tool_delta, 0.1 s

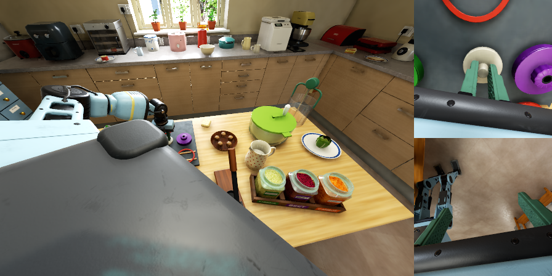R 503 268 -209, -15 97 -17, 74 0 -67, 110. L -233 579 555, 0 100 1, 100 0 -2, 17. Base. Head 42 46. Camera 619, 0 72 69, 100 0 0

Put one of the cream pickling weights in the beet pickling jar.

R500500500 L498505477500499500493 E500500
